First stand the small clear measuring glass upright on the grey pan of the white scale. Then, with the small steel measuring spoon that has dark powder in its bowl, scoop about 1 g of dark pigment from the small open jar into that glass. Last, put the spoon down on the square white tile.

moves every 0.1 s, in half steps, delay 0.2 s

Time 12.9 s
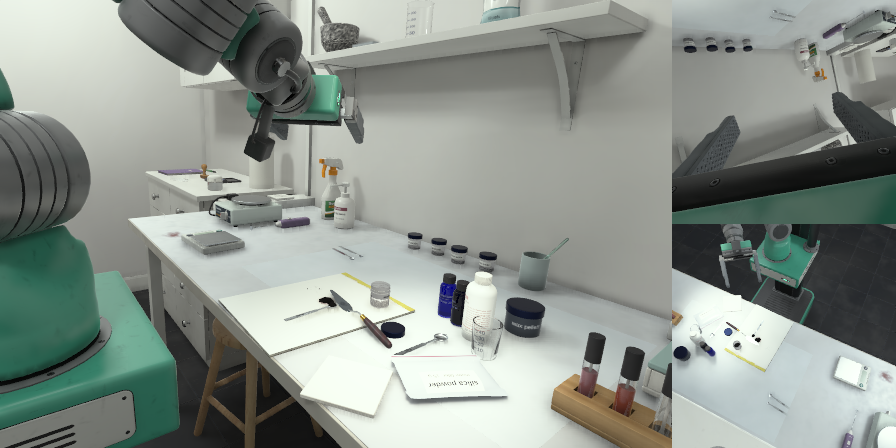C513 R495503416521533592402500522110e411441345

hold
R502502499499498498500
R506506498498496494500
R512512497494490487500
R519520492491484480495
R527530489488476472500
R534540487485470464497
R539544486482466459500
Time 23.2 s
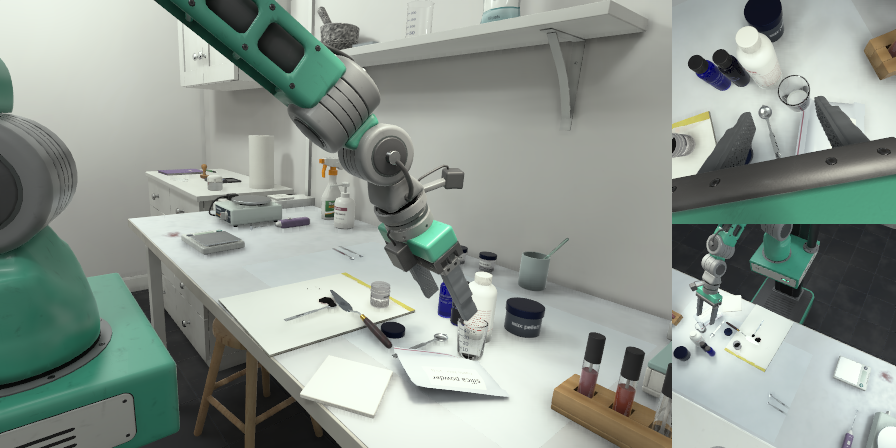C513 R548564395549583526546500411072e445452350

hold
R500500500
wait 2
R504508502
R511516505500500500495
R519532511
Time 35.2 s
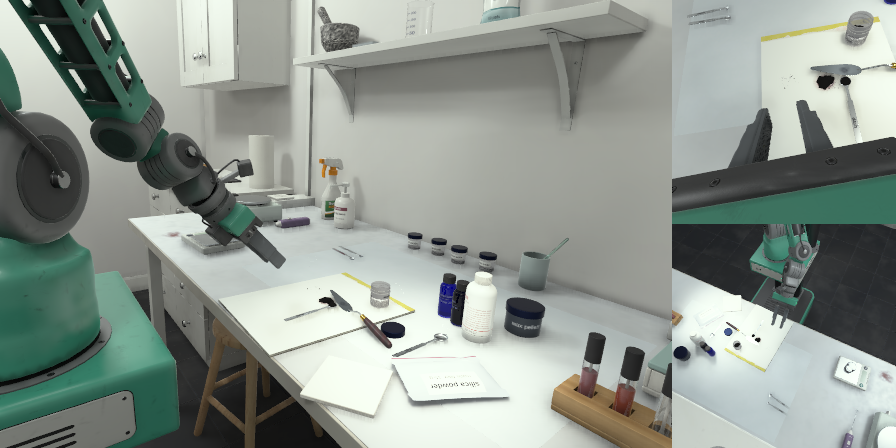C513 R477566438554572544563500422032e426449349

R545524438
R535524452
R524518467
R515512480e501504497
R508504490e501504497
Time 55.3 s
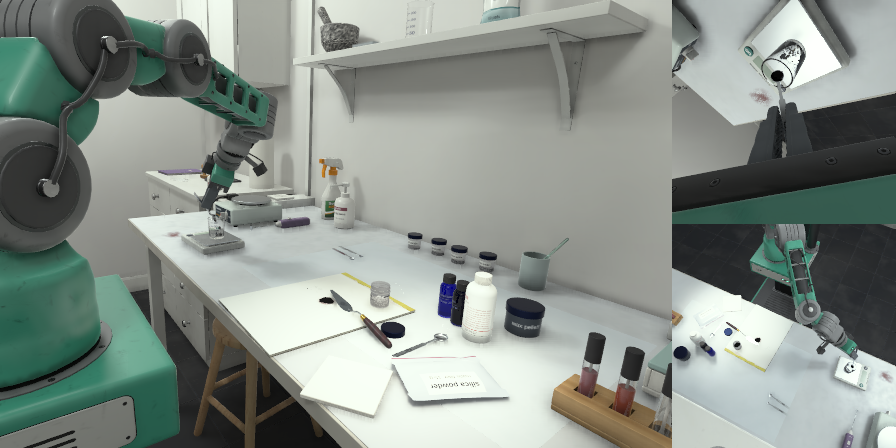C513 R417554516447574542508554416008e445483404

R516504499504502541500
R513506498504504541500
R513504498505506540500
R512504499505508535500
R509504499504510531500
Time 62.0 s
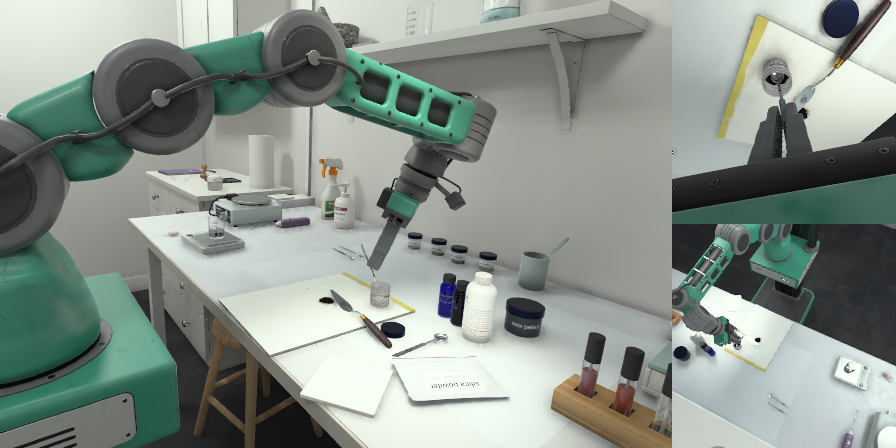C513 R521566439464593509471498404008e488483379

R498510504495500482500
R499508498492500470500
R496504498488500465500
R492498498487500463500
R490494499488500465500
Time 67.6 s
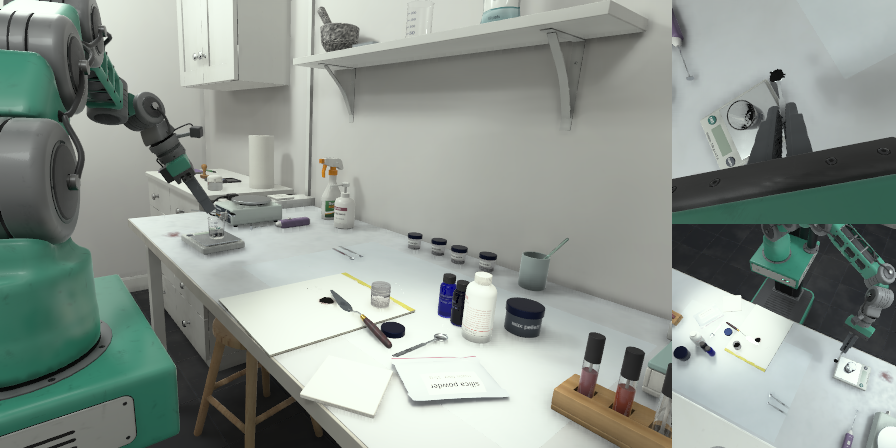C513 R420555507544585529540510409008e403473405

R460504530503490501500
R465504526503492501500
R471502522503492501500
R480502516
R490502509
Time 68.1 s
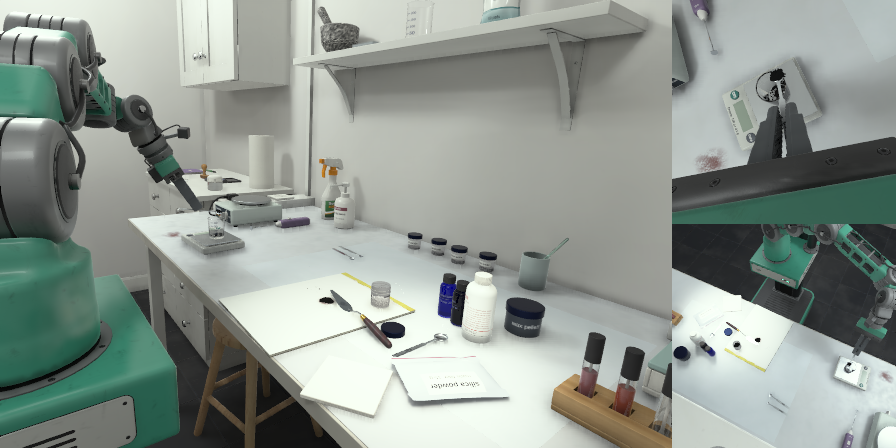C513 R410556515541585534548511413008e399481408

R496500505502498499500
hold
hold
hold
hold
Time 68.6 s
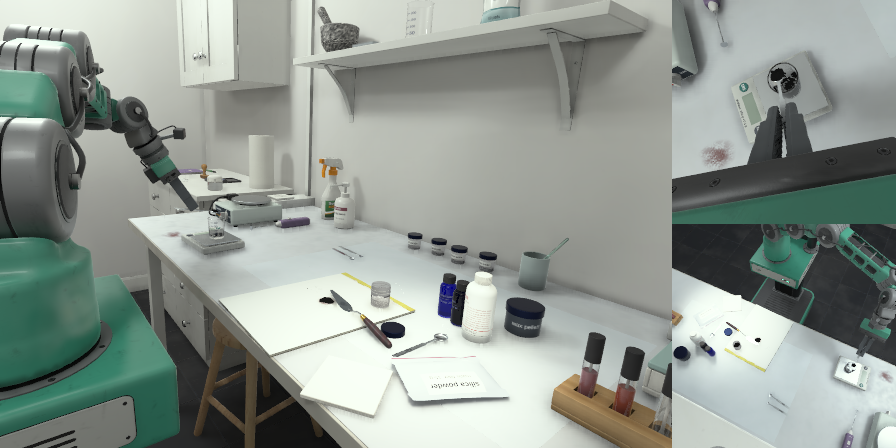C513 R408556517541584535550512414008e398482409

hold
hold
R500500500501500504500
R502502499499500510500
R504502499501500519500
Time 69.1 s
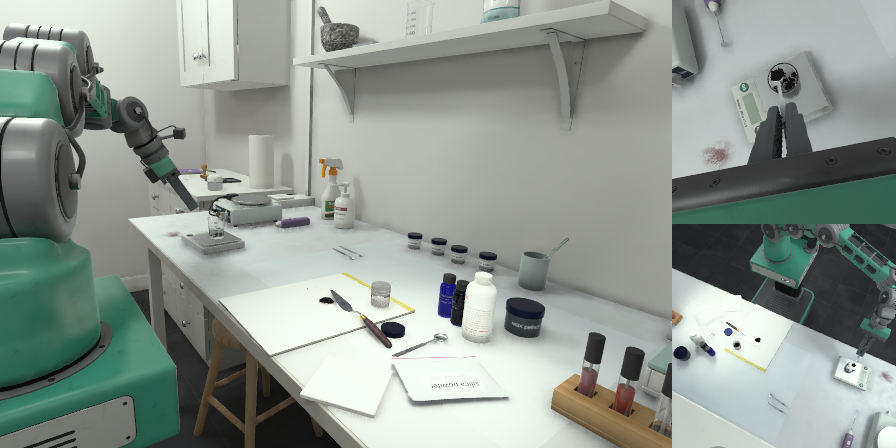C513 R408557517540584535550512414008e399482409

R504504499501500526500
R504500499502500535500
R506500498502500539500
R509496499502500542500
R509494499502500542500
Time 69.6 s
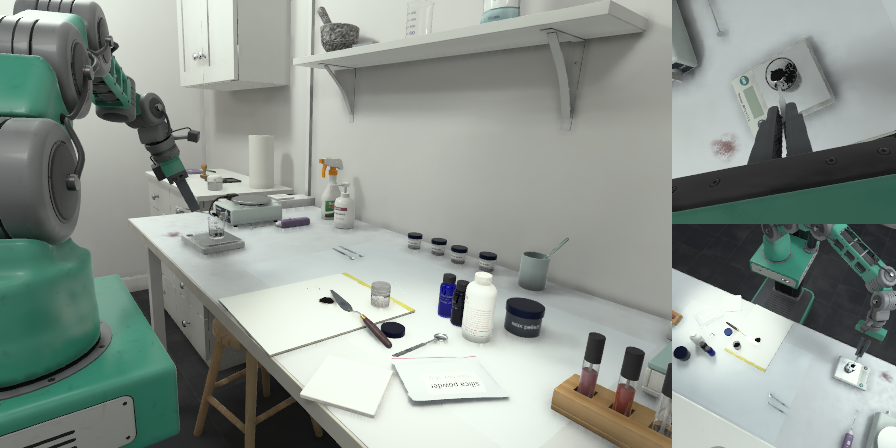C513 R409557517521591536545524414008e409471405

R509492499502500542500
R511494498502498542500
R512494499503498544500
R514494500503500544500
R514492500503500544500
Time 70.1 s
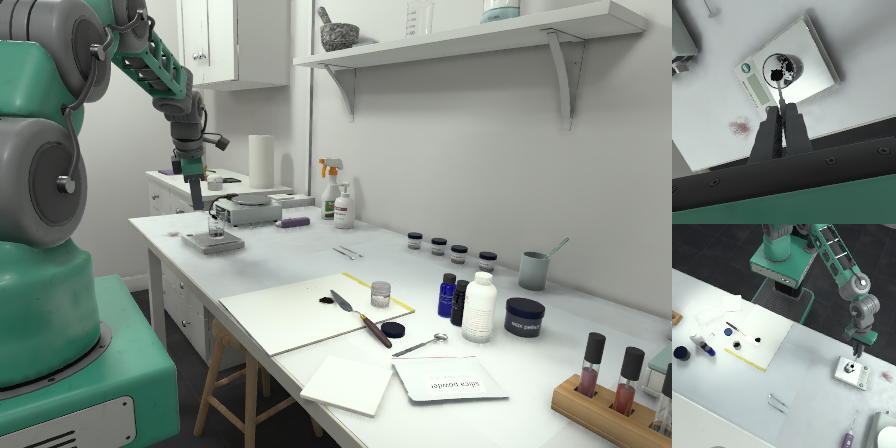C513 R412556516489592538534539415008e424466402

R513494498502498542500
R514494500502498542500
R514496500503500544500
R517498500503500544500
R516498499503500544500
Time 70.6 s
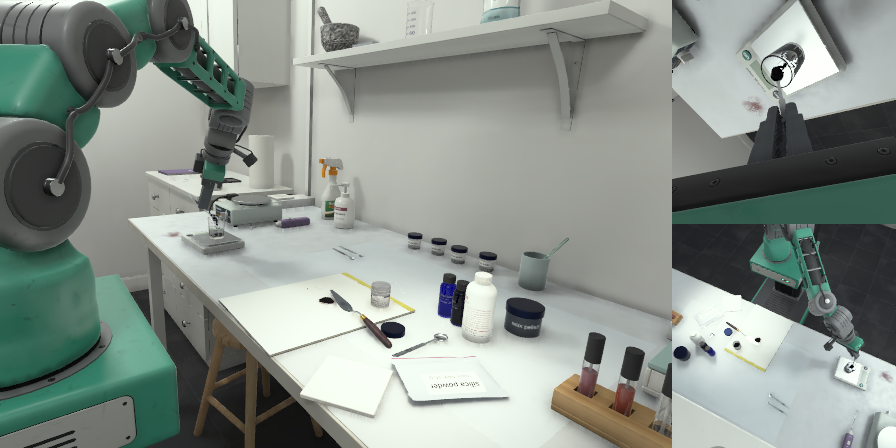C513 R415554516455580540516551416008e438470404

R517500500502500542500
R517500500504500541500
R516504499505500543500
R516504499505502543500
R513504498504504541500
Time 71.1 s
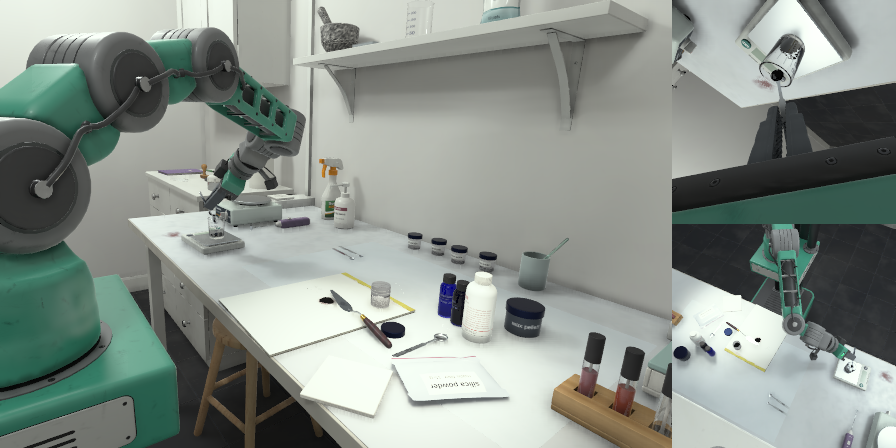C513 R419554516433561542499555417008e452485409

R512504499505506540500
R511506498506508537500
R509506499505510533500
R507504500501508523500
R503502501502506513500
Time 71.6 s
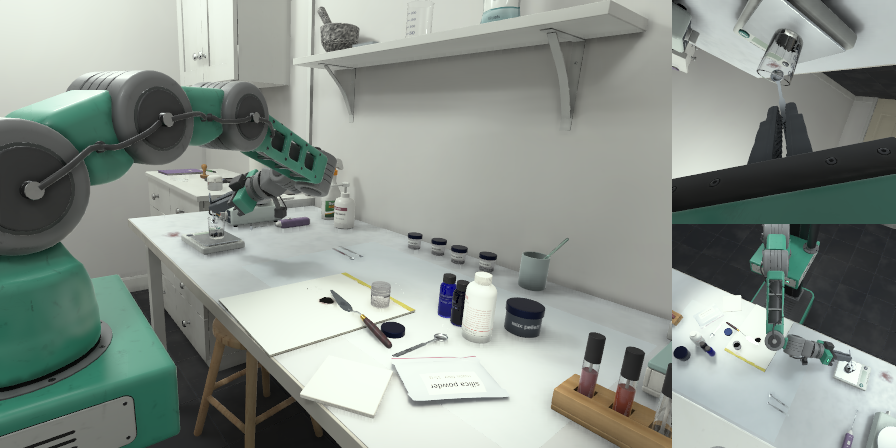C513 R422556515419536547476554419008e461500411

R503500501502502506500
hold
hold
hold
hold
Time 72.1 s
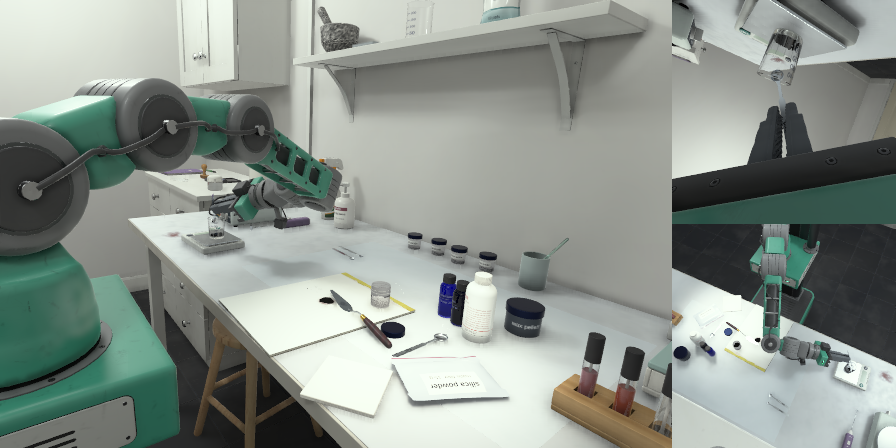C513 R423556515418530549471553420008e462503410

R497498499499500496500
R496496501499500491500
R494488502497498481500
R491486501495496472500
R487478502496494462500
R484478501495494453500
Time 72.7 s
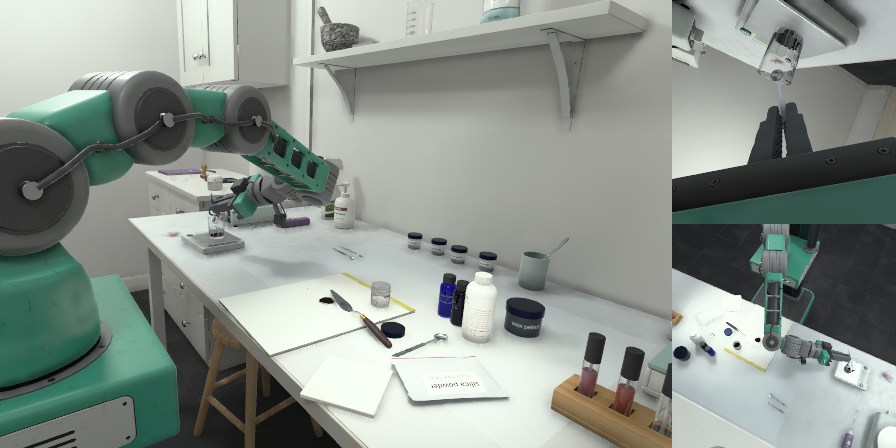C513 R422554516421537548476554419008e459495410

R486476497494494448500
R491478490493494447500
R500482476493496450500
R511486463491500455500
R526494442490504461500
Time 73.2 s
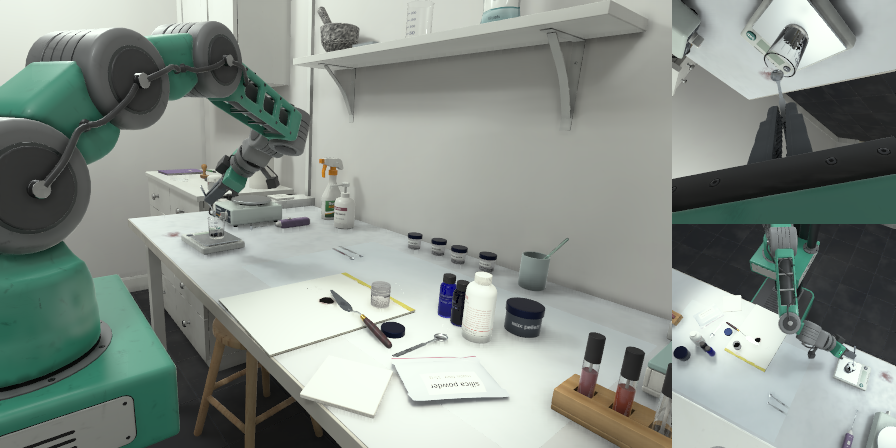C513 R419549514442570542505554416008e447473404

R537498429490508463500
R545502417490508463500
R547502413490508463500
R551504410489510466500
R552506412490510468500
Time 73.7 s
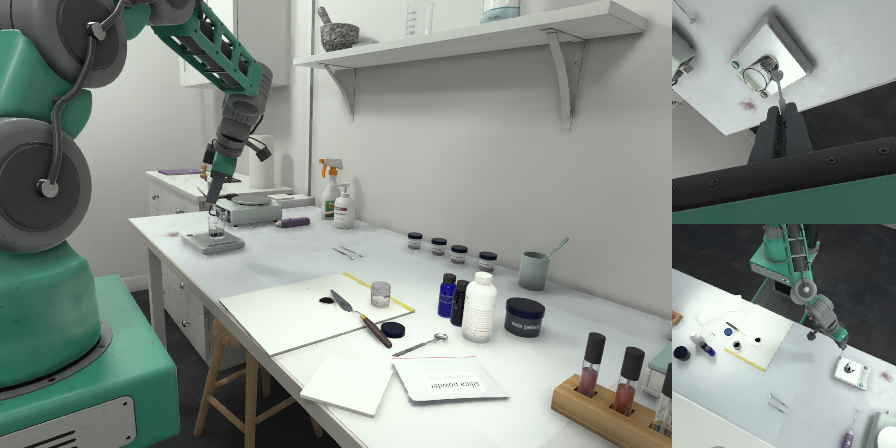C513 R428548496470587538517545412008e437454387

R553510414492510470500
R553512414492508470500
R554512413491508472500
R554512413492508474500
R556514414493508476500
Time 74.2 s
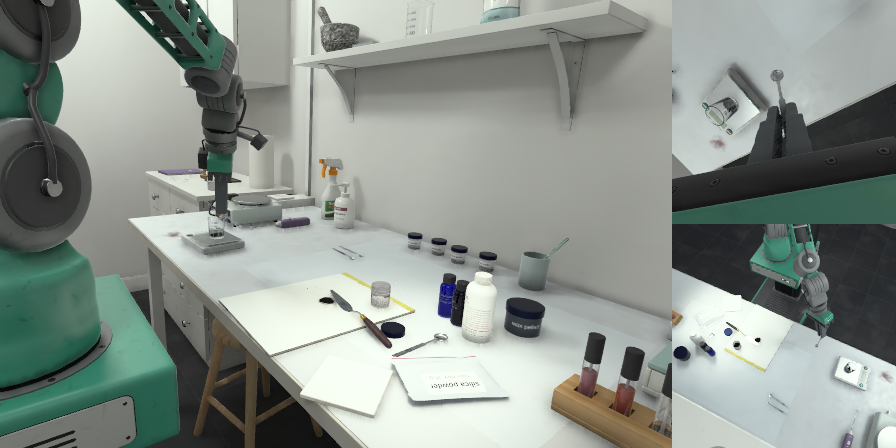C513 R441551474496594534520534408008e430444369

R556514414493506478500
R556516414493506478500
R557516413493508478500
R557516413493508476500
R558516415494508477500
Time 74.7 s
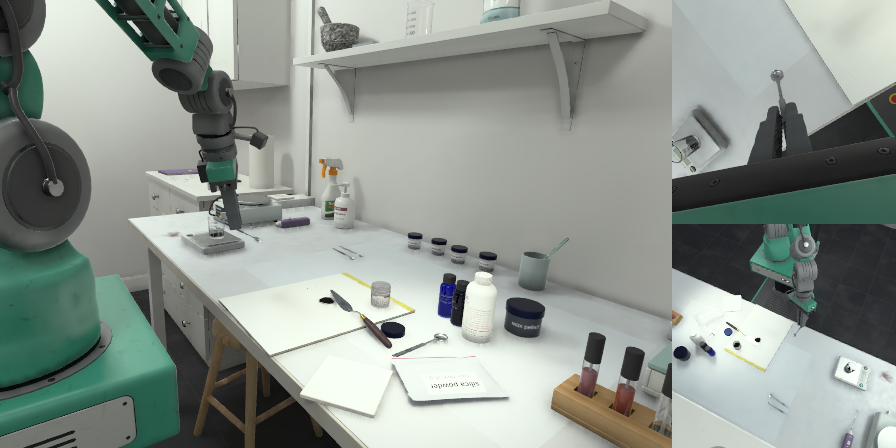C513 R453554454513595529520526406008e427441355

R560518414494508477500
R560516414494508477500
R560518414493506476500
R559518412493506476500
R559518412493508476500
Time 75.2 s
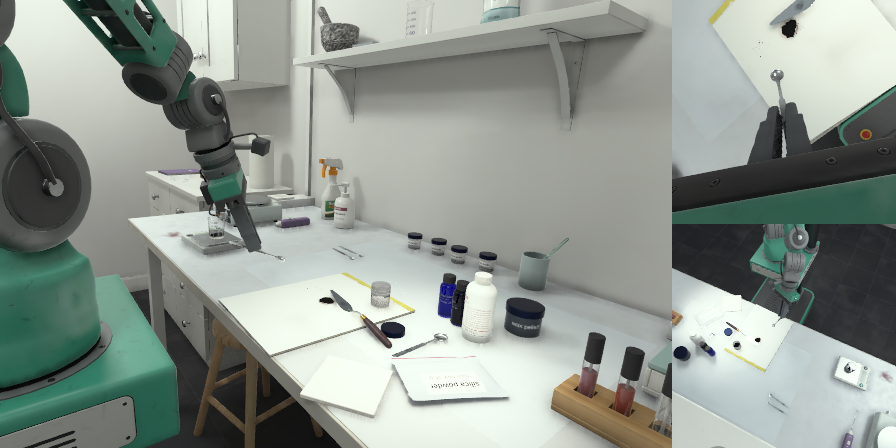C513 R468558432533592523519518403008e425441344

R560518414493508476500
R558518415494508477500
R561520411494508477500
R562518410493508476500
R563520411493506476500
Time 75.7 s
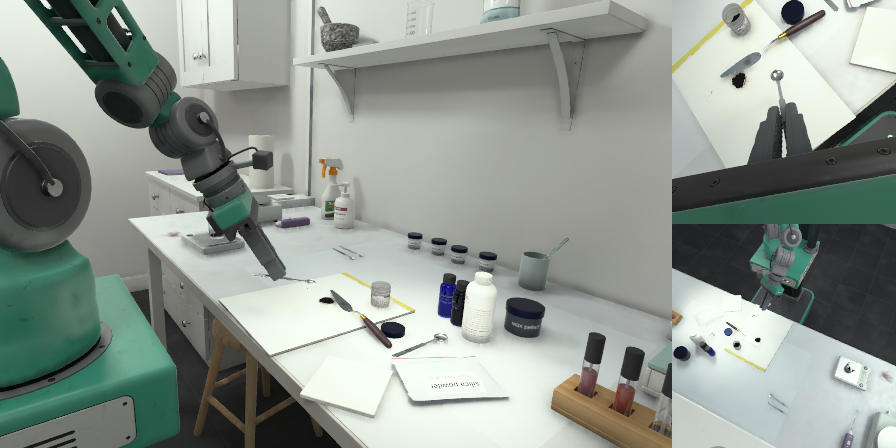C513 R483562410552584516515509402008e424442338

R559520416493506478500
R557526416495506482500
R556532421497506485500
R552538427497504488500
R542542440
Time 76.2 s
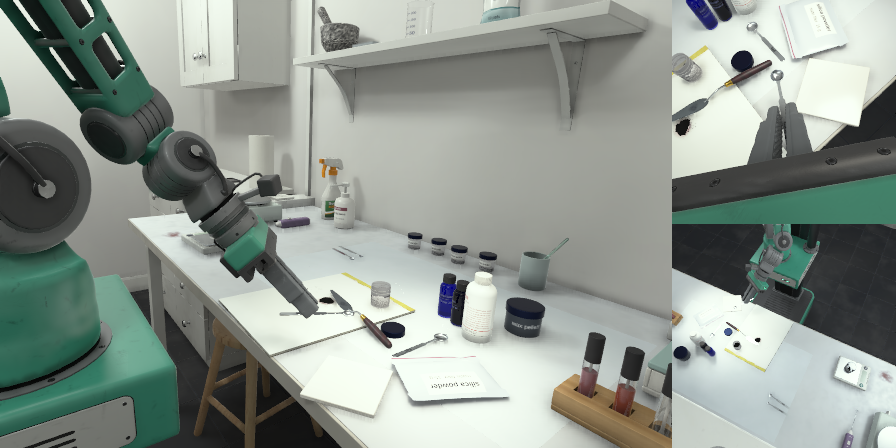C513 R499569386567574508511501401008e424443341

R532544452499500496500
R522540468
R514532478
R507520493
R503512498
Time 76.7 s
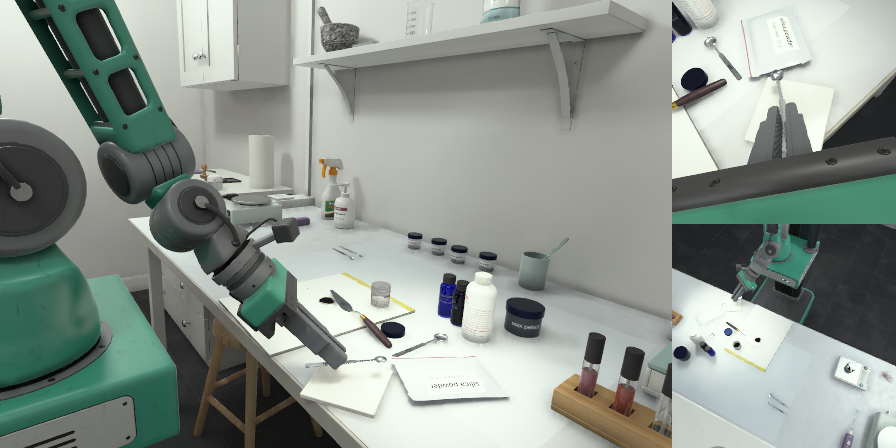C513 R506578375570571507510500401008e431446350

hold
hold
hold
R500502500
R500506500
R500510500
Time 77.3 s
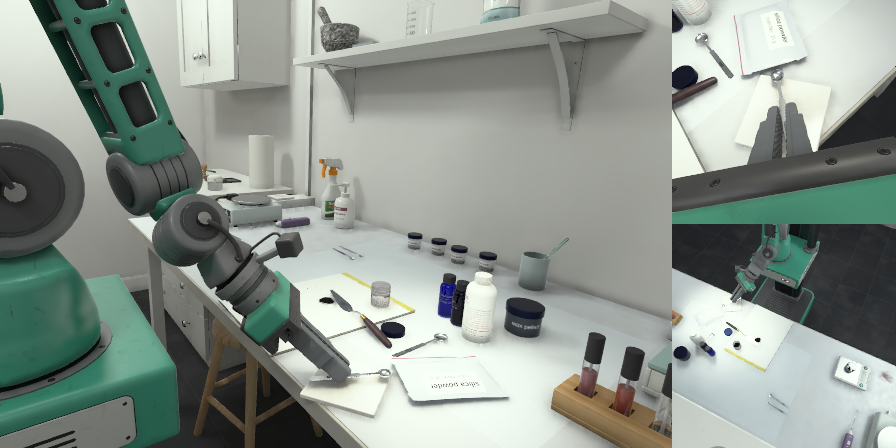C513 R507580375570571507510500401008e432447352

R500510500
R500510500
R500510500
R500500500
hold
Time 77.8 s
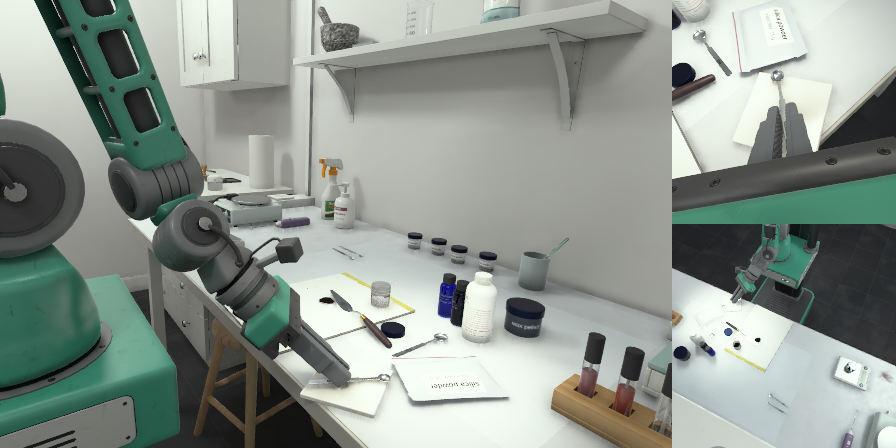C513 R507582375570571507510500401008e434448354

hold
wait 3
R500500500500500500516
hold
hold
hold
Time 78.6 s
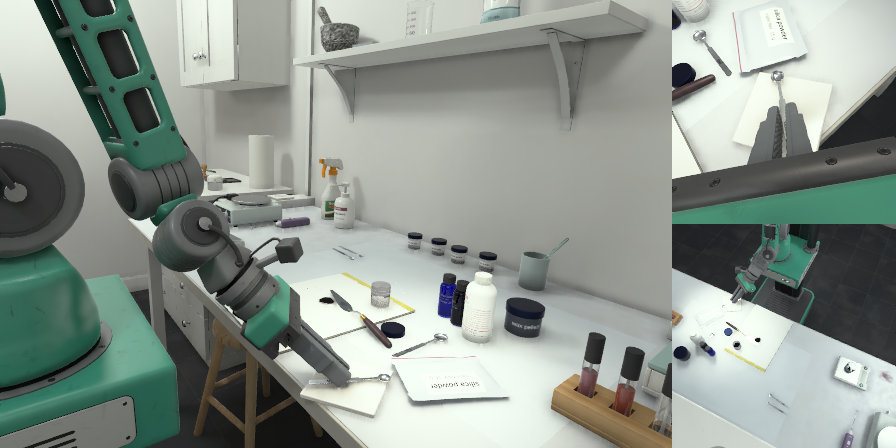C513 R507582375570571507510500401008e433448354

hold
hold
R500498500
R500492500
R500482500500502500507e479492473
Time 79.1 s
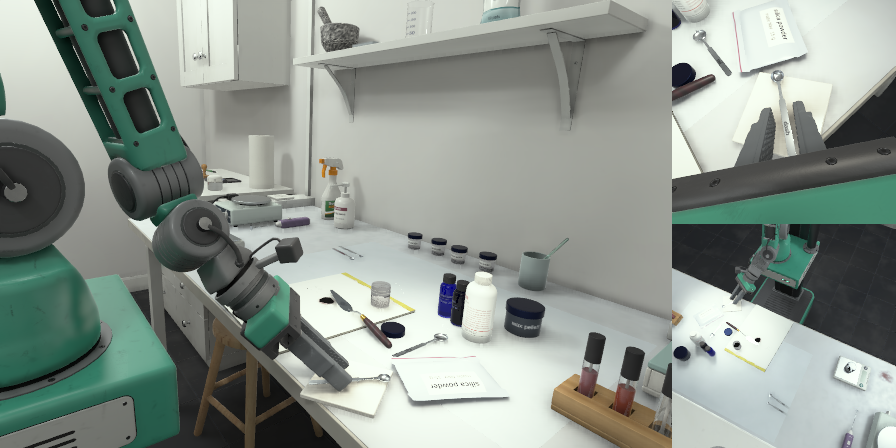C513 R507582375570571507510500401024e433448353

R506468501e463490452
R513452505500500500524e452492436
R526440509
R531436513500500500540
R534438515
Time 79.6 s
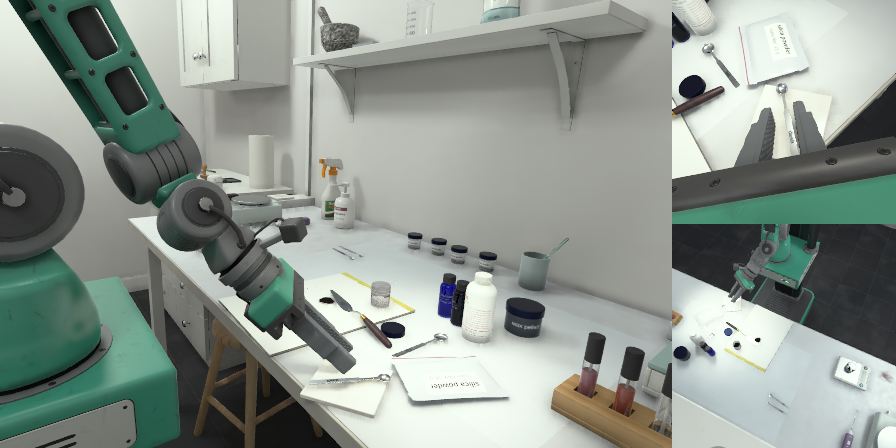C513 R509573375570571507510500400033e425446342

R531446513500500500528
R523462509
R513476505
R507490503
hold
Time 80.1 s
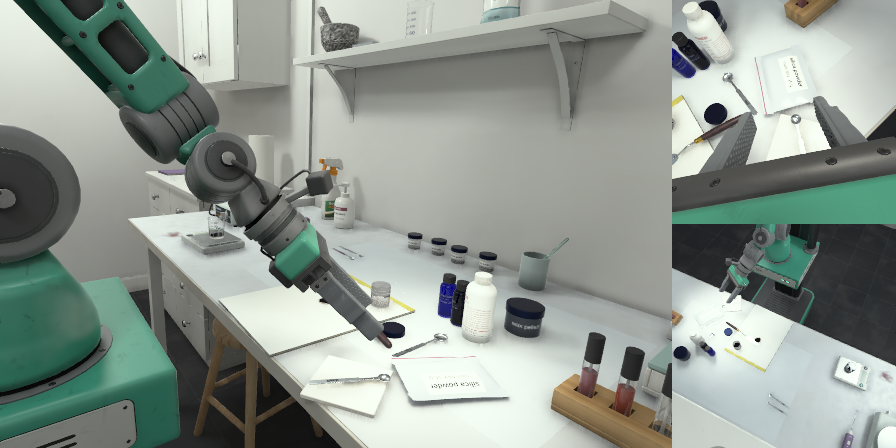C513 R516561378570571507510500401070e419444337

hold
hold
hold
hold
hold
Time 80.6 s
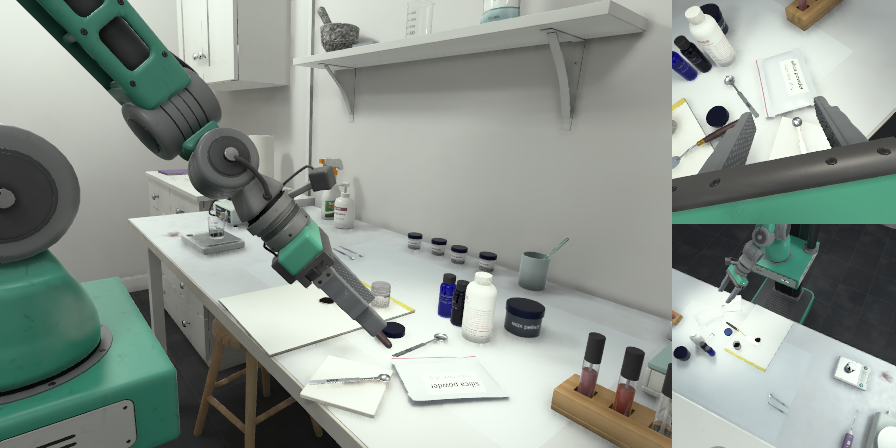C513 R516561378570571507510500401070e419444337

hold
hold
hold
hold
hold
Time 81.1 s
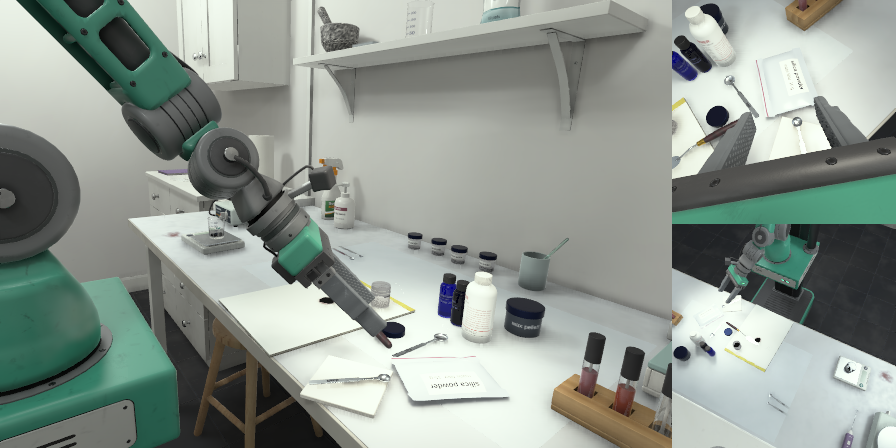C513 R516561378570571507510500401070e419444337

done
